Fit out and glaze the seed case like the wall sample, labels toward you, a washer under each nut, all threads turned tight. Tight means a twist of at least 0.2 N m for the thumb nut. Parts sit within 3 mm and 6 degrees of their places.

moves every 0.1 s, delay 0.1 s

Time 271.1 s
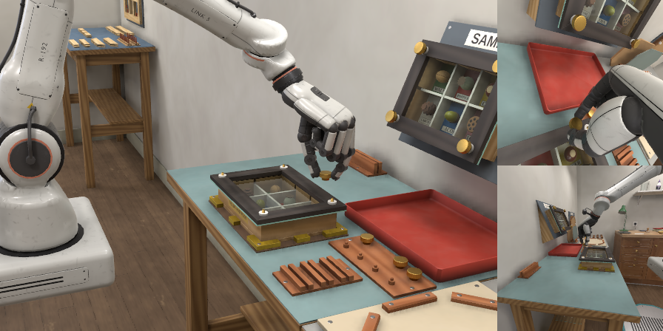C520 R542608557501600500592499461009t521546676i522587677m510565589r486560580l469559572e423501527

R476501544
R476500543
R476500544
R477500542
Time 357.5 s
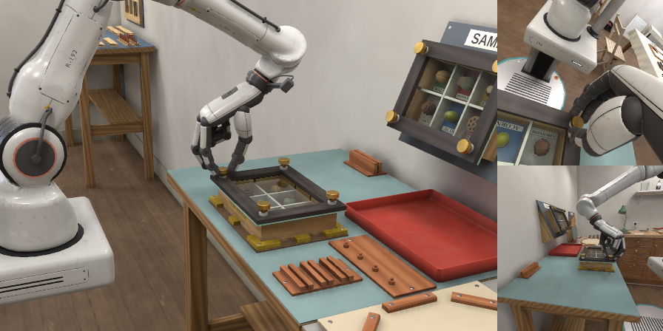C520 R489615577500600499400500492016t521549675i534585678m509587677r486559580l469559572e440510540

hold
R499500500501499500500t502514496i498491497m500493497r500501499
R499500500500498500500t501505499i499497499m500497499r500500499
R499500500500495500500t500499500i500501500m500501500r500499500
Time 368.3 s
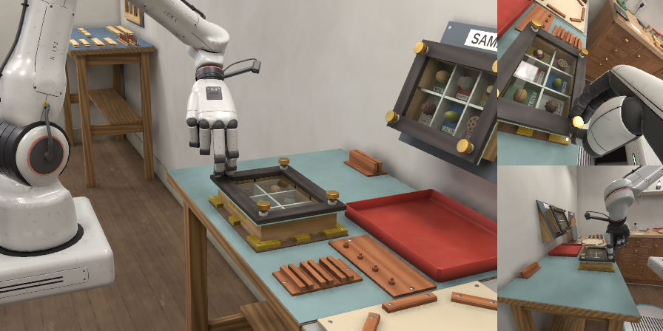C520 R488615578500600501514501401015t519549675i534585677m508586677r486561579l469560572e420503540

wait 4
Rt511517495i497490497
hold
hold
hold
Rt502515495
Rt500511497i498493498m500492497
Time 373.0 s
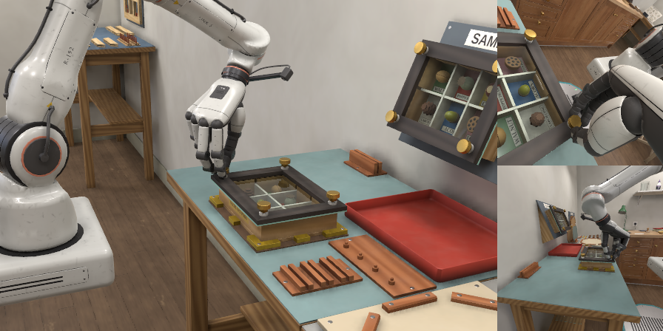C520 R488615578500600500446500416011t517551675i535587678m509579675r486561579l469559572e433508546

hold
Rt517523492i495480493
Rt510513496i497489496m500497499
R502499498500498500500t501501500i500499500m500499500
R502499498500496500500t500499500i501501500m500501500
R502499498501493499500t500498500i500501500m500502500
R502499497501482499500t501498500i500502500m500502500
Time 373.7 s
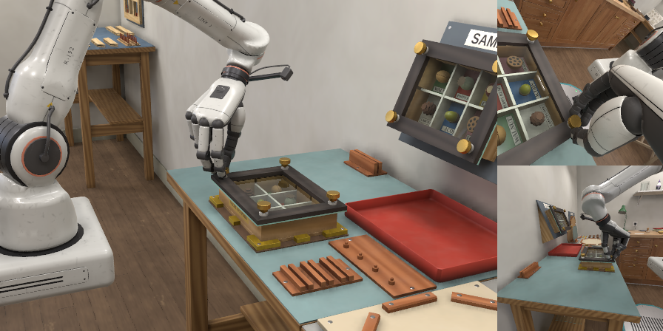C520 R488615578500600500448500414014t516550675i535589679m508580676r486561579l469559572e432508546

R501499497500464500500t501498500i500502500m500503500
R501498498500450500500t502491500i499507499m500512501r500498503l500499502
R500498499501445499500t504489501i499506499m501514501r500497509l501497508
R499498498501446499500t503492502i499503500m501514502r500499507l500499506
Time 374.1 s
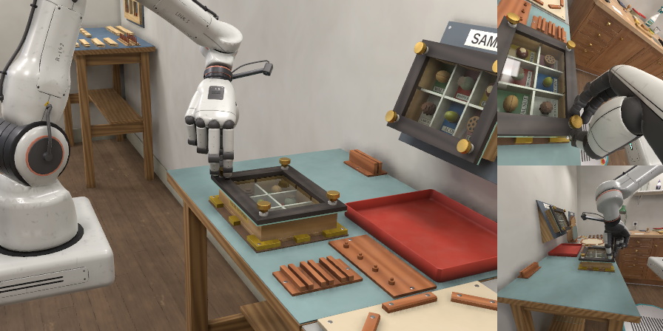C520 R488615578499600501503501400026t518544675i535594678m508588676r486559581l469559573e424505543

R498498498500446499500t502496501m501505501r500499504l500499503
R498494499500457499500m500500501r500500503l501498504
R499487499500478499500t501500500m500497500l502498505
R503481500500491499500r500500503l501499505
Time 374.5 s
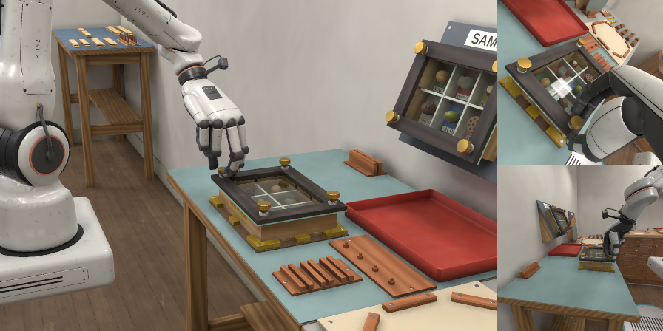C520 R488614577499600501566501425037t520538676i534595678m509597678r486558588l469555580e410499528

R509479503500493499500r500500503
R515483506500489500500r500500503
R521492508500486500500
R523498509500484500500r500499502
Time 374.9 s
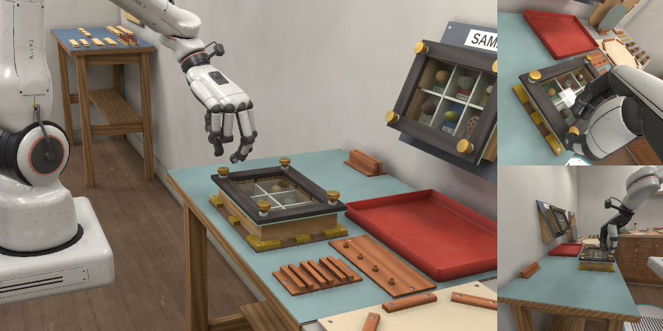C520 R493606580500600500576501435036t521538677i534595678m509595678r486558592l470555584e406499524

R524500509500483499500
R524499509501483499500
R524500509501483499500
R523500509501483499500
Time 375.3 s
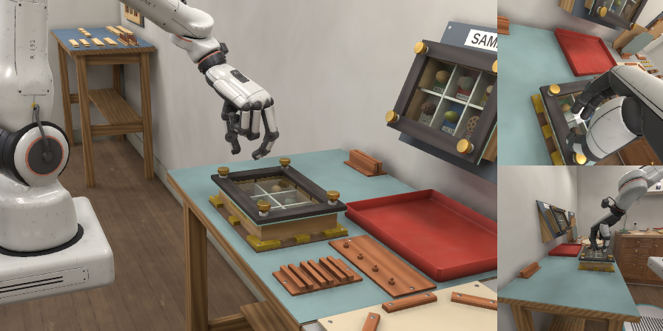C520 R504606584499600500590501457036t521538677i534595678m509595678r486557594l470555584e408499525

R523500509501483499500
R524499509501483499500
R524500509501482499500
R522500509501483499500
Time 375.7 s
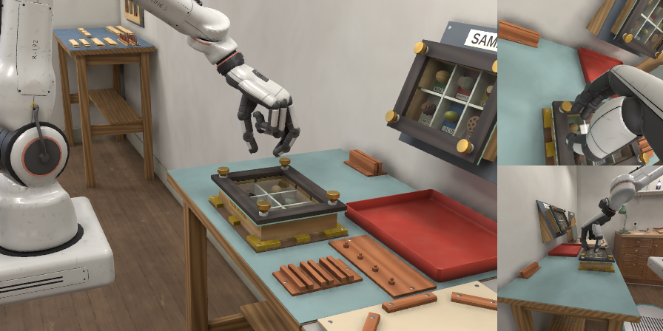C520 R514606588499600500598501482036t521538677i534595678m509595678r486557594l470555584e411499526

R520500508501486499500
R516504506501489499500
R510512503501493499500
R504517500501496499500
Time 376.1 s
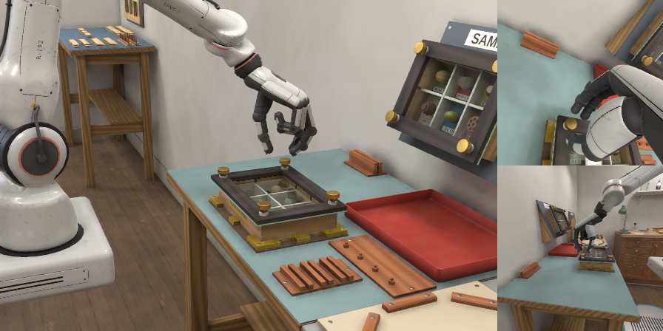C520 R522608592499600500600501502036t521538677i534595678m509595678r486557594l470555584e415500529

R501517499
R499512499
R499506499
hold
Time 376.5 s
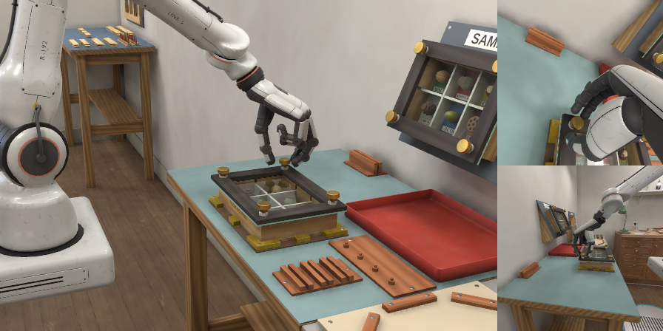C520 R523614592500600500600500504036t521538677i534595678m509595678r486557594l470555584e418501530

hold
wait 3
R499498499
hold
hold
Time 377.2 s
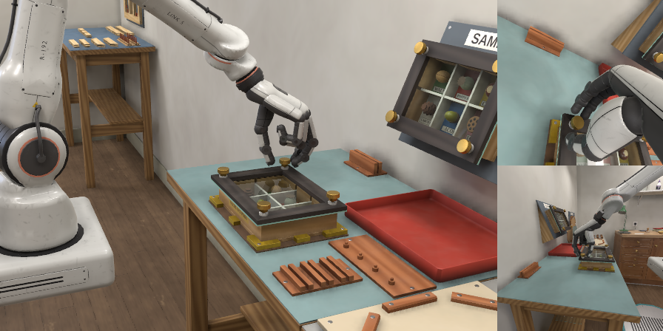C520 R523614592500600500600500504036t521538677i534595678m509595678r486557594l470555584e418501530

hold
R500499499500501500500t500505500i500494499m500495500
R500499499500502500500t500510500m500490500
R500499499500503500500t500505500i500494500m500494500
R500499499500503500500t500504500i500496500m500499500
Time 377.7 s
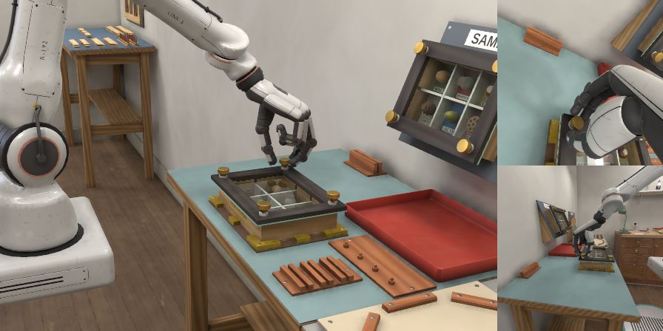C520 R523614592500600500600500502024t521544677i534590678m509589678r486557594l470555584e418501530

R499499499500505500500t500503500i500496500m500501500
R499499499500510500500t501502499i499499499m500498499
R499500500500525500500t501508498i499497499m499494498r500501497l501501498
R499500501500540500500t502514495i498493497m499490496r500500496l501501496
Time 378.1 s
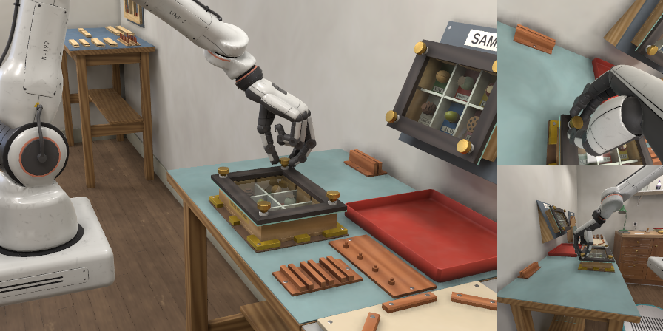C520 R523614592500600501599500488020t521547676i534588678m509589678r486557594l470555584e419501532

R500500501499547500500t502519494i498490497m499488496r500500496
R500500500499548500500r500500496l501501496
R500499500499549500500i499490497r500500496l501501497
R500500500499549501500r500500496l501501497
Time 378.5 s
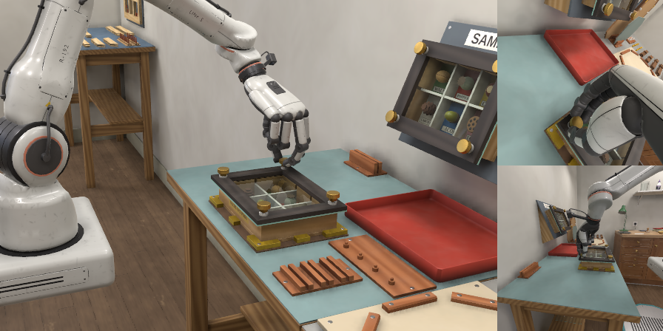C520 R523614592501600501567500426016t522550676i533587677m509587678r486557588l470557579e428506544

R500500500499549501500r499501496l500501497
R500500499500551501500t501518494r499501496l500500497
R501500499500551501500m500491496r499501496l500501497
R501500499501552502500
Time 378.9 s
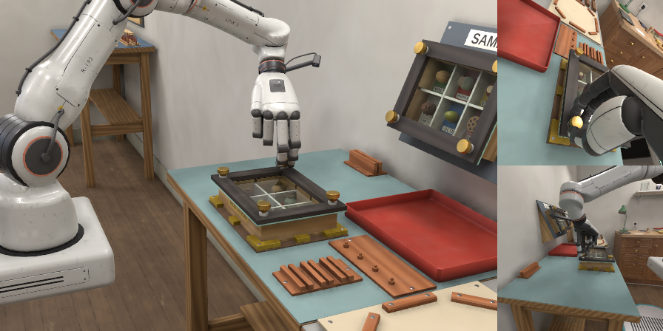C520 R524614592502600500497500400016t522550676i534587677m509586677r486558583l470558575e443519557

R501500498501551501500r500501497l500501498
R500500498501552501500
R500500498501550501500r500502498l500501498
R500500498501547501500
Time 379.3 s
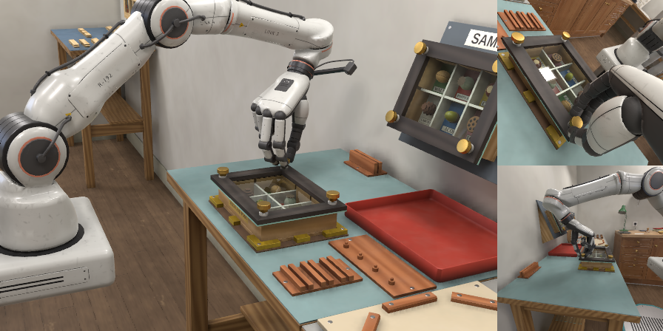C520 R524614592501600500427501431016t522550676i534586677m509586677r486558580l469559573e459534560

R500500498501544501500
R500499498502541501500r499502499
R499499498502539500500
R499499498502528500500
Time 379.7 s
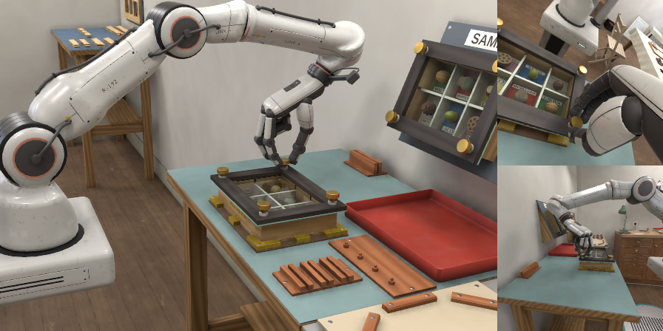C520 R524614592500600499400500490016t522550676i534586677m509586677r486561579l469560572e466537554

R499499499502512500500
hold
hold
R499499499501499500500t500513496i498494498m500494498
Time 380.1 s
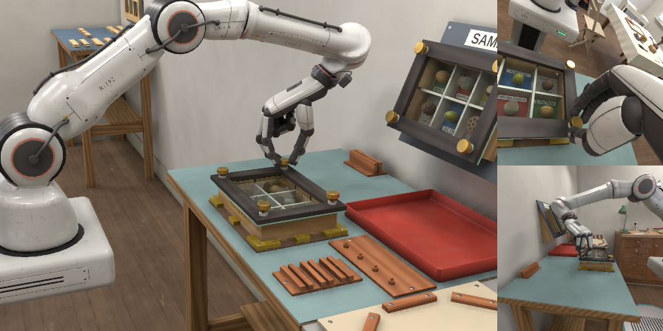C520 R524614592500600500400500508016t522549676i534586677m509586677r485561579l469560572e466534549

R499499499501498500500t500504499i499498499m500498499
R499499499501495500500t500499500i500501500m500501500
R499499499500490500500t500499500i500501500m500501500
R499499499500478500500t500498500i500502500m500502500
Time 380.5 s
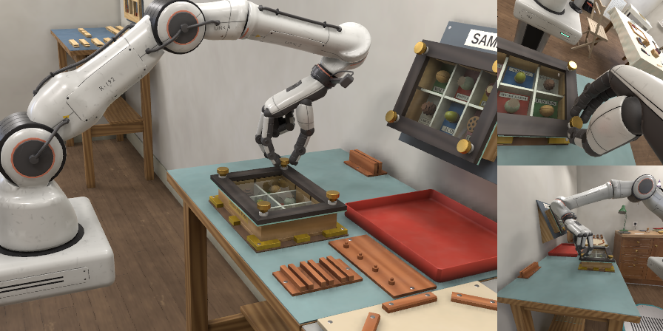C520 R524614592500600501400500502019t522548676i534588677m509587678r485561579l469560572e466534550

R499500500500467500500t500498500i500502500m500502500
R499500501499461500500t500497500i500504500m500504500
R499500501499455499500
R498500500499450499500t500497500i500502500r500499502l500499502
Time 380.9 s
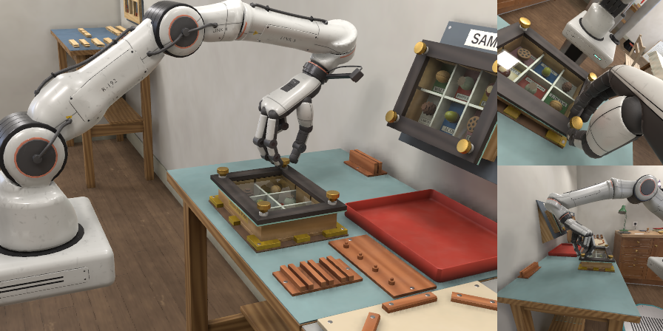C520 R524614592500600502412501452025t522545676i534591677m509591678r485561579l469560572e465537556

R498499499499448500500t500497500m500501500r501497509l500497508
R498498499499447500500t500497500m500501500r501499507l500498505
R498498499499448499500r501499504l501498508
R498498500499448499500r500497505l501499505
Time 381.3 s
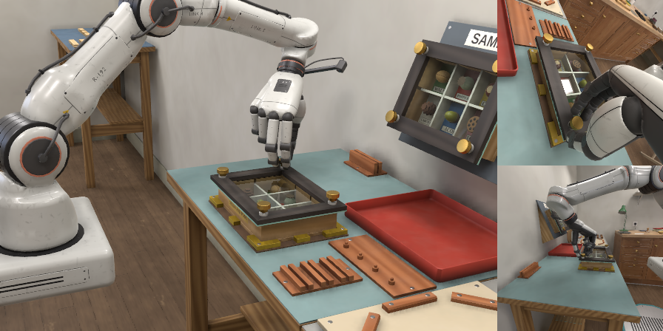C520 R524614592499600502472501404030t522541676i534592677m509592678r486559586l468557578e454528560

R498498500499448499500i500501500r500497505l501499505
R498498499500448499500
R498498498500449499500t500499501i500501501r500500503l501500502
R498498498500451498500
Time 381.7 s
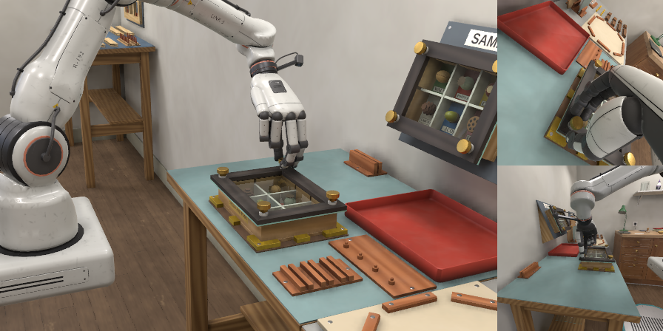C520 R523614592499600500549501413031t522541676i534593677m509593678r486556591l469556583e437513553

R498498499501453499500r499501502
R498498498501454499500
R499498498502456499500l500499500
R499499498502458499500
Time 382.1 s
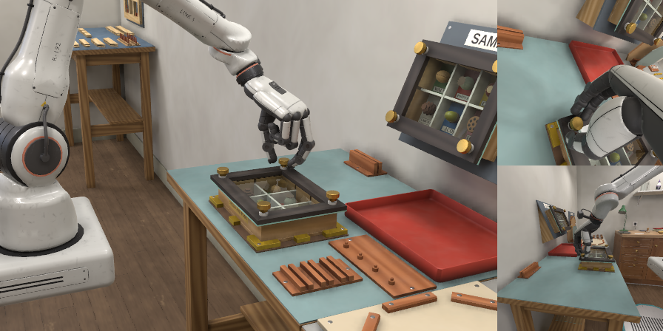C520 R523614592499600499594500467032t521540677i534593678m509593678r486557593l470556585e424504539

R499498498502468499500
R499498498501485499500
R500498498501496499500
hold
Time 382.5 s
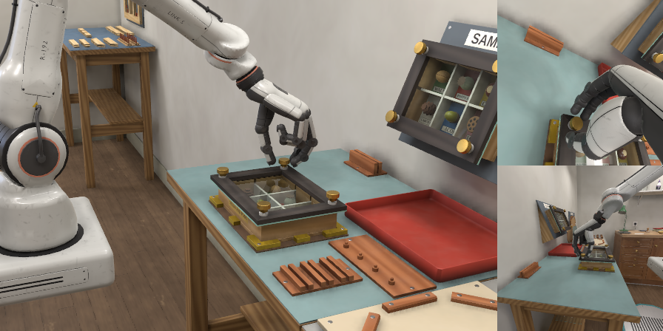C520 R523614592500600499600500504032t521540677i534593678m509593678r486557594l469555585e418501531

hold
R499500499501501500500t500506500i500494500m500495500
R499501499500502500500
R500500499500503500500t500506500i500494500
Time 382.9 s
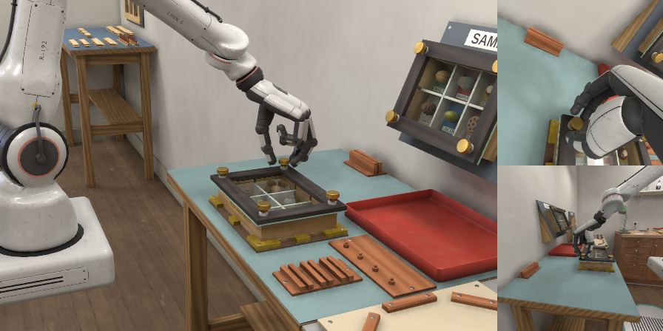C520 R523614592500600501600500503027t522543677i534590678m509590678r486557594l469555585e418501530

R500500500500503500500t500501499i500498499m500499500
R499499499500505500500t500506498i499496499m500497499r500500499l501500499
R499499499500510500500t501514496i498493498m500494498r500501496l501501497
R500499500500525500500t502520494i498489497m500491496r500500496l501501496
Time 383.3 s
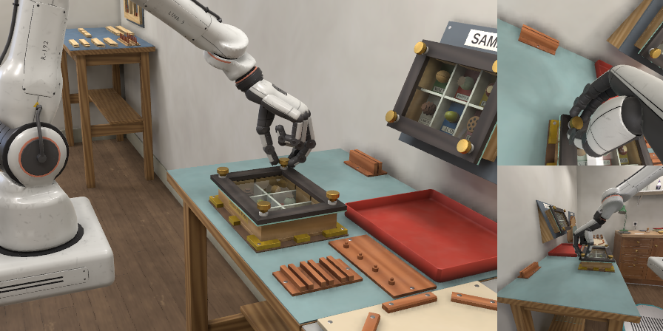C520 R523614592500600500600500496019t522547676i534587678m509587678r486557593l470555584e418501531

R500499500500539500500t502521493i498488496m499490496r500500496l501501496
R500499501500546500500r500500496l501501496
R500499501499549500500r500501496
R501499500499551501500r500501496l500501497
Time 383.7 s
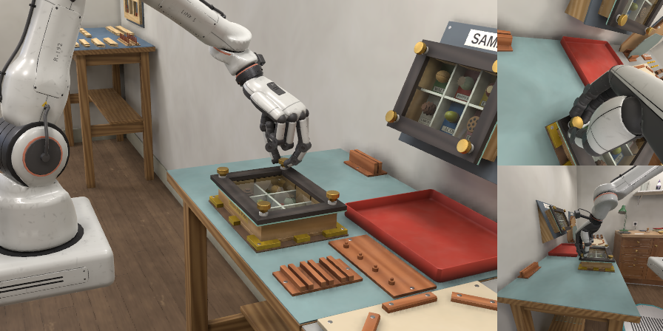C520 R523614592501600502580500440016t521549676i534585678m508586677r486557587l470557579e425504540

R501499500499550501500r500501496l500501497
R501499500499550501500
R501499499500552501500r500501496l500501497
R501499499500551501500
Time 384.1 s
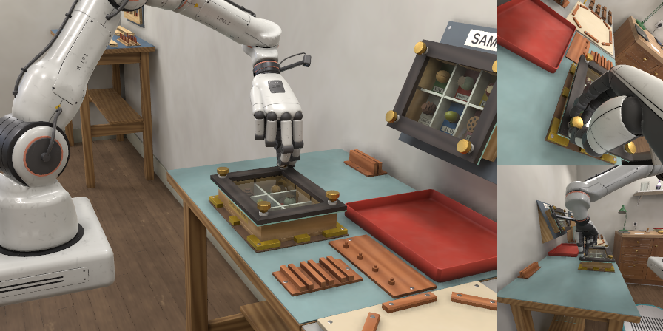C520 R524614592501600500515500401015t521549676i534585678m508586677r486558583l469558575e440516555

R501499498500551501500r499501497l500501497
R501499498501551501500
R501499498502552501500t503520494r499502499
R501499498502549501500
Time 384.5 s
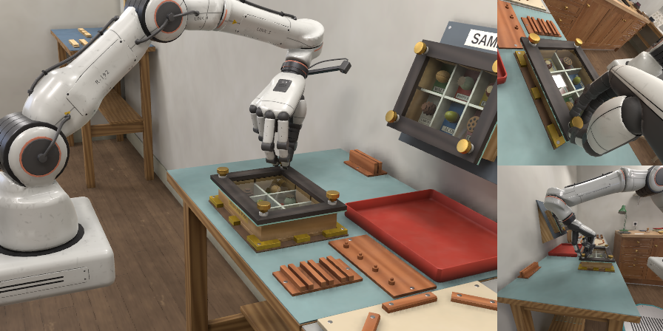C520 R524614592501600500440500420015t521549676i534586678m508586677r486559580l469559572e456531561

R500499498501546501500
R500499498501544501500
R500499498502540501500
R500499497502539500500t503518494m500492497r500501499
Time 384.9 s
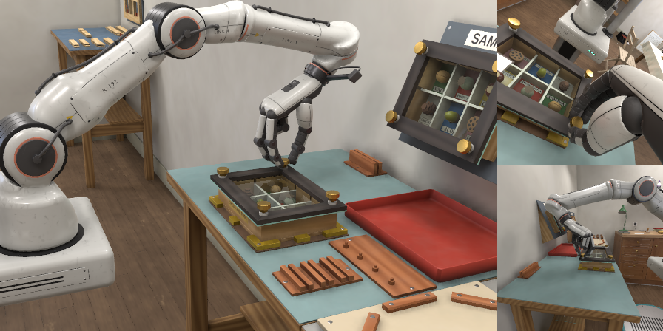C520 R524614592500600499403500477015t521549676i534586678m508586677r485560580l469559572e466538555

R500498498502527500500
hold
hold
Rt503514496i498491497m500494498
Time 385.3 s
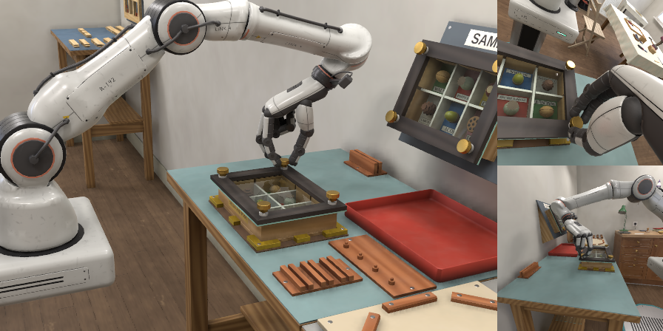C520 R524614592500600500400500508015t521549676i534586678m508586677r486561579l469559572e467535549

Rt502511497i498492498m501496499
hold
Rm500495498
Rt502510497i499492497m500495498
Rt502509497i499493497m500496498
hold
Rt502511497i498492498m500495498
Rt501508498i499494499m500496499
R500498498t500502500i500499500m500499500
R500498498500497500500t500499500i500501500m500501500
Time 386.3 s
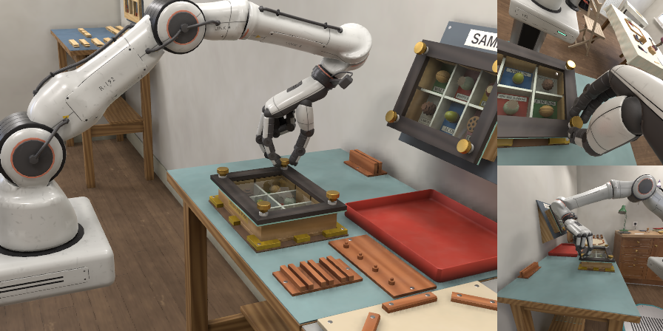C520 R524614592500600501400500508017t521549676i534586678m509587678r486561579l469559572e466534549

R500498499500494499500t500498500i500502500m500501500
R499499499500488499500t500498500m500502500
R499499499500476500500t500497500i500502500m500502500
R499500500499466500500t500495500i500504499m500505499r500499502l500499502
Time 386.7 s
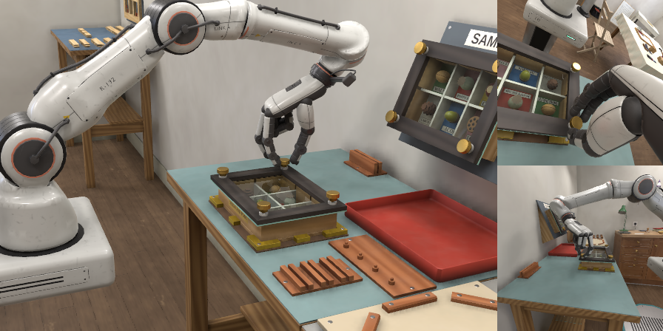C520 R524613591501600501400501492021t521546676i535589678m509589678r486561579l469559572e466535550

R498500501499459500500t500495500i499504499m500505499r501495505l501496504
R498500501499454500500i499503500r500497509l500499506
R498500501499450500500t500498500m500500501r500499505l501499504
R497500500498448500500r500500504l500501506
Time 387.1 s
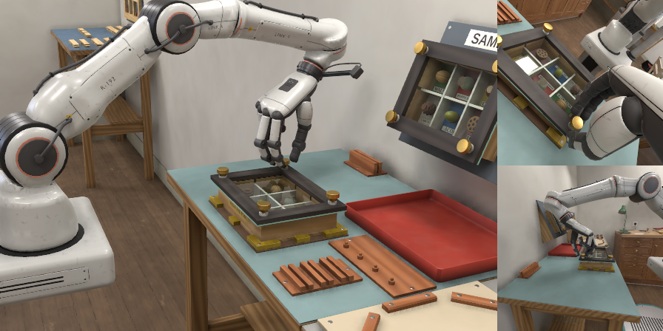C520 R525614592500600502425501434031t521541676i534593678m509594677r486557586l469557577e463536558

R497499500498448499500r500500506l501498506
R497499500499448499500m500499500r500500506
R498498499500448499500r500500503l501499503
R498498499500449499500r500500502
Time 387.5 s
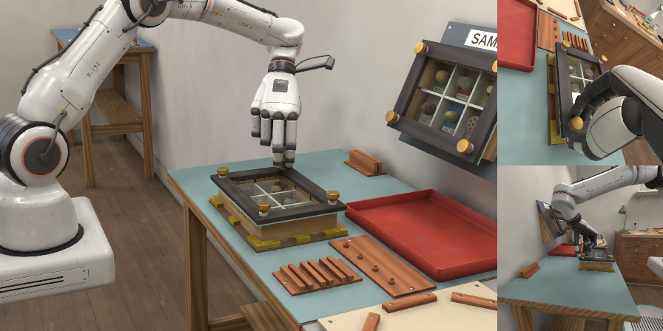C520 R524614592500600501495501400031t521541676i534593678m509593678r486557592l469555584e449524559

R497498499500449499500
R497499499499449499500
R497499499500451499500
R498499498501452499500
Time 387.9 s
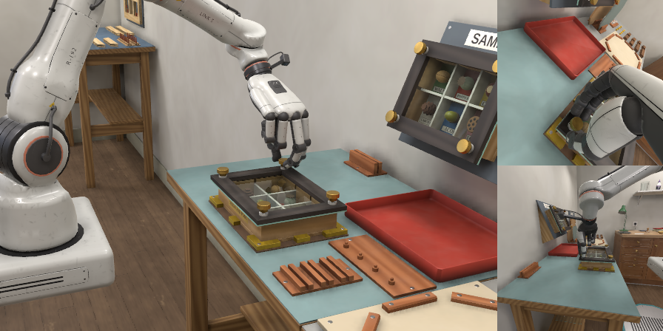C520 R523614592499600500567500426031t521541676i534593678m509593678r486557594l470556584e433510549

R498498497501453499500
R498498497501457499500
R498499498501460500500
R499499498501471499500
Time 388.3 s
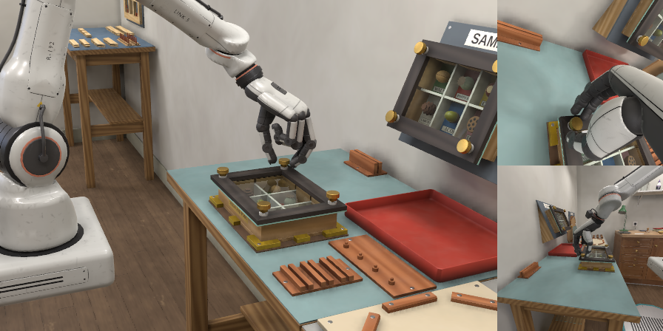C520 R523614592499600499599501486031t521541676i534593678m509593678r486557594l470556584e421502535

R499498498502488499500
hold
hold
R500500499
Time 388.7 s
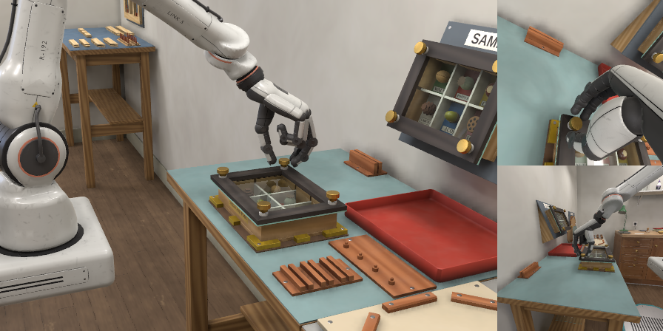C520 R523614592500600500600500504031t521541676i534593678m509593678r486557594l470556584e418501530

hold
hold
R499500499
R499501499
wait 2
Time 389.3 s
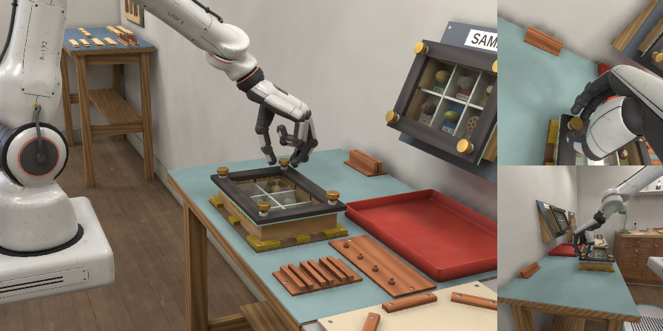C520 R523614592500600501600500504031t521541676i534593678m509593678r486557594l470556584e418501530

Rt500499501i500499500m500499500
Rt500503501i500494500m500494500
R499499500500502500500t500504501
Rt500506500i500494500m500494500
R500500499500503500500t500502499i500499499m500499499
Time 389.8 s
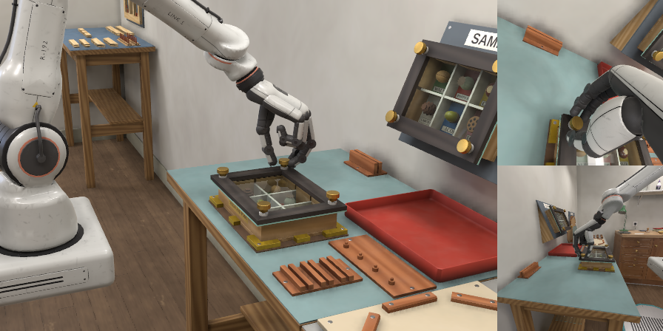C520 R523614592500600501600500502023t521543677i534588678m509588679r486557594l470556584e418501530

R499500499500505500500t501506498i499497499m500497498r500500499l500500499
R499500500500510500500t501513496i499494498m500494497r500500496l501500496
R499499500500525500500t502520494i498490497m499490496
R500499500500540500500t502519494i499490497m499489496r500500496l501501496
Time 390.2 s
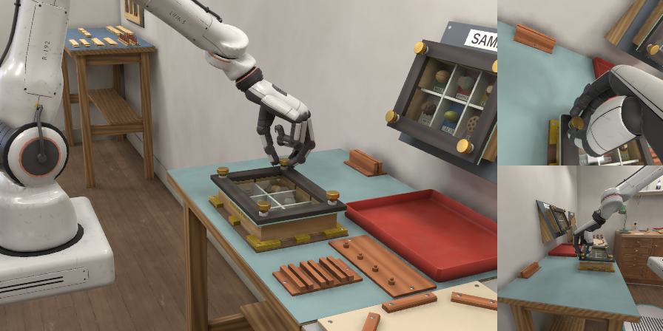C520 R523614592500600501599500488017t521548676i533586678m509587678r486557591l470556582e419501532

R500499501499547500500t502519494i498489497m499489496r500500496l501501496
R500499501499548500500r500500496
R501499500499550500500r500501496l500501497
R501499500499551501500r500501496l500501497
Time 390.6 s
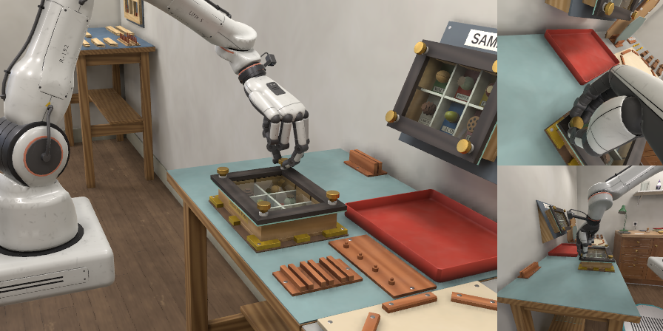C520 R523614592501600501568500427016t521549676i533585678m508586678r486557586l470557578e428506544

R501499500499552501500
R501499499500551501500r499501496l500501497
R501499499500551501500
R501499499501551501500
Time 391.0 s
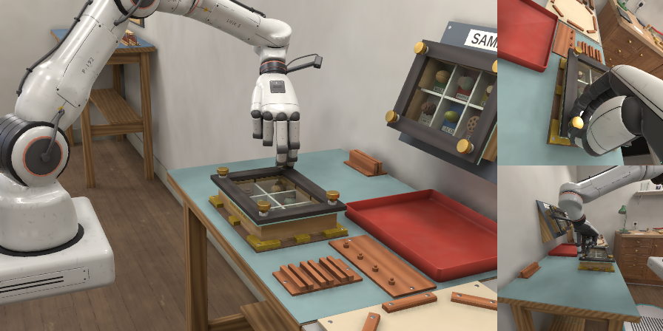C520 R524614592502600500495500400016t521548676i533585678m508586678r486558582l470558574e444519557

R501499499501551501500t502518494i499491497m500491496r500502498l500501499
R501499498501551501500
R501499498501550501500t502517495r500502499l500501499
R501499498502548501500r499502499
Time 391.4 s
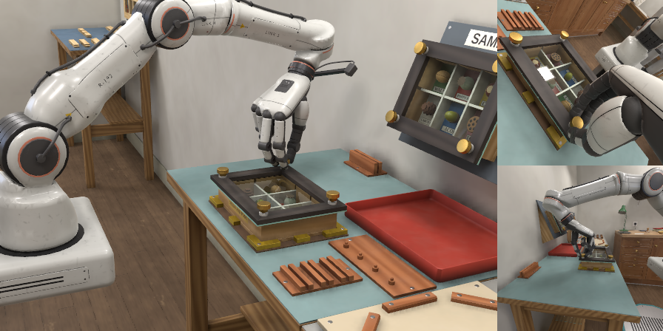C520 R524614592501600499426500432016t521549676i534585678m509586678r486559580l469559573e459534560

R501499497502546501500t502516495
R501499497502543500500
R501499497502538500500
R501498498502524500500
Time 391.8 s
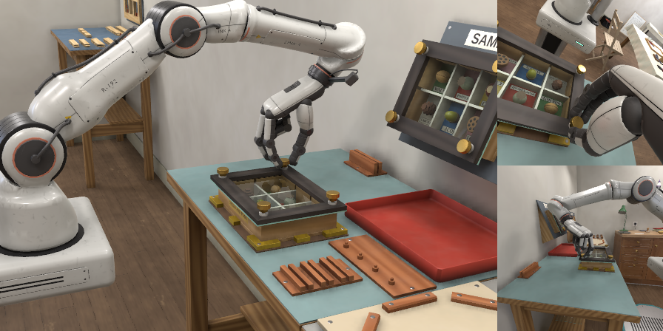C520 R524614592500600499400500493016t521549676i534585678m509586678r485561579l469560572e466537553

R501498498502509500500
hold
hold
R500498499501499499500t501509497i499495498m500495498
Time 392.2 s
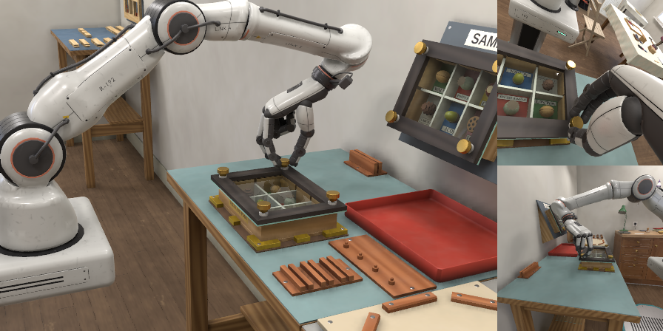C520 R524614591500600500400500508016t521549676i534585678m509586678r485561579l469560572e467535549

R500498499501498499500t500501500i500499500m500499500
R500498499500495500500t500499500i500501500m500501500
R500498499500490500500t500498500i500501500m500501500
R500499499500478500500t500498500i500502500m500502500
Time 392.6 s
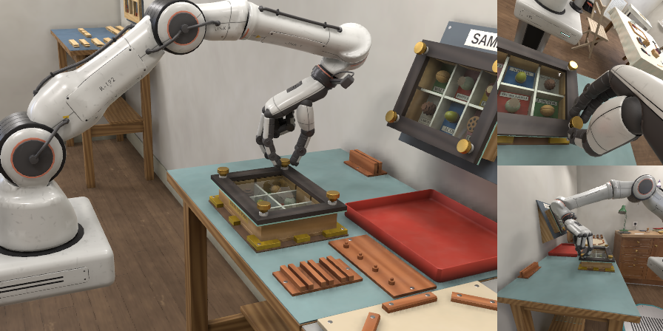C520 R525614591500600501400500502019t521547676i534587678m509588678r485561579l469560572e466535550

R499500500500467500500t500497500i500502500m500502500
R498500501499461500500t500495500i499505499m500505499r500499502l500499502
R498500501499454500500t500495500i499504500m500505499r500497509l501497507
R498500501499449499500m500503500r500499507l501498505
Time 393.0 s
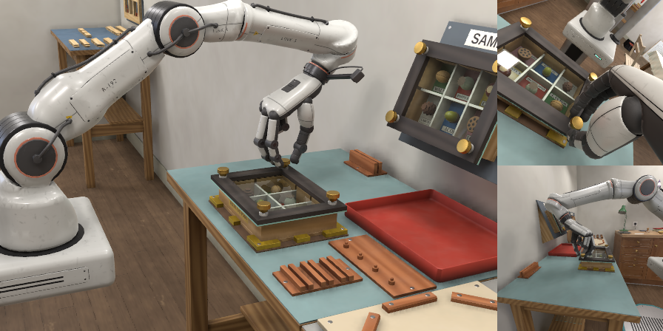C520 R525614592500600502412501453027t521543676i534591678m509592678r485560580l468559573e465537556

R497500500498448499500r500499504l501498507
R497499500498449499500m500499500r500500503l500500504
R497499500499449500500t500499501l500500502
R497499499499447500500r500500503l501500502
